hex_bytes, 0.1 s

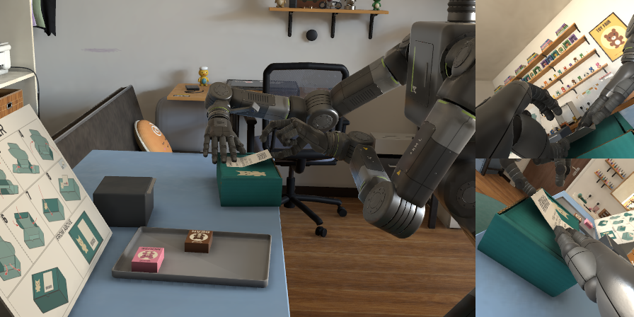R -22 453 1494, 1 96 -27, 9 -27 -96, 31, tips 56 103 74, 31 143 97, 4 155 100, -18 142 101, -40 123 85. L 89 368 1414, -88 46 -7, 46 89 8, 35, tips 15 -21 123, 23 -71 126, 6 -71 125, -10 -41 65, -21 -40 59. Base. Camera 1341, 1 27 96, 100 -3 0

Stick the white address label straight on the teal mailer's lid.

81C80B76A7F07F9800CE98008008007ED8007FC8007F280F8008008008008008007FF800805800800800A7A800800800800800800800800800800800800800800800800800800
